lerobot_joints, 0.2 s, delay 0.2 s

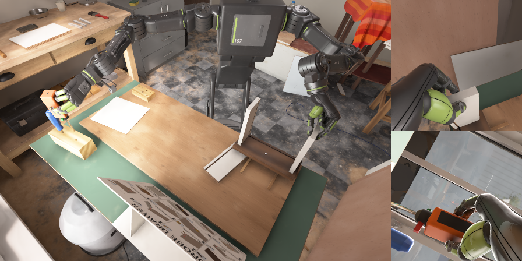R joints 66 80 -70 72 20 -30 -10, 546 -740 1078, 24 -93 -29, 96 27 -5, 36, tips 14 21 124, 24 73 125, 6 72 125, -10 43 56, -22 42 51. L joints 80 28 -69 88 36 -96 112, 640 156 1066, 36 -24 -90, -56 -83 0, 1, tips 16 -35 124, 16 -58 126, 7 -45 63, -10 -43 56, -22 -42 51. Torso joints 445. Base. Camera 1116 -229 1594, -67 -1 -74, -3 100 1
{"right_j1.pos": 66.2, "right_j2.pos": 79.8, "right_j3.pos": -69.7, "right_j4.pos": 72.2, "right_j5.pos": 20.0, "right_j6.pos": -30.1, "right_j7.pos": -10.0, "right_grip.pos": 38, "right_thumb_x.pos": 13.8, "right_thumb_y.pos": 21.2, "right_thumb_z.pos": 124.0, "right_index_x.pos": 23.9, "right_index_y.pos": 72.5, "right_index_z.pos": 125.3, "right_middle_x.pos": 6.0, "right_middle_y.pos": 72.1, "right_middle_z.pos": 125.4, "right_ring_x.pos": -10.2, "right_ring_y.pos": 42.9, "right_ring_z.pos": 56.0, "right_little_x.pos": -21.9, "right_little_y.pos": 41.7, "right_little_z.pos": 50.7, "left_j1.pos": 80.0, "left_j2.pos": 28.1, "left_j3.pos": -68.9, "left_j4.pos": 87.8, "left_j5.pos": 36.3, "left_j6.pos": -96.2, "left_j7.pos": 112.4, "left_grip.pos": 1, "left_thumb_x.pos": 15.8, "left_thumb_y.pos": -35.2, "left_thumb_z.pos": 123.6, "left_index_x.pos": 15.8, "left_index_y.pos": -57.9, "left_index_z.pos": 125.7, "left_middle_x.pos": 6.7, "left_middle_y.pos": -45.3, "left_middle_z.pos": 62.8, "left_ring_x.pos": -10.2, "left_ring_y.pos": -43.0, "left_ring_z.pos": 56.1, "left_little_x.pos": -22.0, "left_little_y.pos": -41.9, "left_little_z.pos": 50.7, "t1.pos": 444.9, "forward.pos": 0.0, "left.pos": 0.0, "turn_left.pos": 0.0}

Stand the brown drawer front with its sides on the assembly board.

{"right_j1.pos": 65.1, "right_j2.pos": 78.8, "right_j3.pos": -73.2, "right_j4.pos": 71.4, "right_j5.pos": 6.8, "right_j6.pos": -28.0, "right_j7.pos": 7.2, "right_grip.pos": 22, "right_thumb_x.pos": 19.1, "right_thumb_y.pos": 66.3, "right_thumb_z.pos": 104.0, "right_index_x.pos": 20.7, "right_index_y.pos": 47.5, "right_index_z.pos": 117.2, "right_middle_x.pos": 5.2, "right_middle_y.pos": 49.8, "right_middle_z.pos": 116.4, "right_ring_x.pos": -10.5, "right_ring_y.pos": 42.3, "right_ring_z.pos": 55.6, "right_little_x.pos": -21.4, "right_little_y.pos": 41.7, "right_little_z.pos": 50.6, "left_j1.pos": 79.9, "left_j2.pos": 28.2, "left_j3.pos": -68.8, "left_j4.pos": 87.8, "left_j5.pos": 36.5, "left_j6.pos": -96.2, "left_j7.pos": 112.4, "left_grip.pos": 0, "left_thumb_x.pos": 22.0, "left_thumb_y.pos": -73.3, "left_thumb_z.pos": 101.6, "left_index_x.pos": 25.8, "left_index_y.pos": -14.9, "left_index_z.pos": 97.7, "left_middle_x.pos": 6.6, "left_middle_y.pos": -44.5, "left_middle_z.pos": 63.5, "left_ring_x.pos": -10.6, "left_ring_y.pos": -42.4, "left_ring_z.pos": 56.0, "left_little_x.pos": -21.5, "left_little_y.pos": -41.4, "left_little_z.pos": 51.0, "t1.pos": 445.1, "forward.pos": 0.1, "left.pos": -0.2, "turn_left.pos": 0.0}
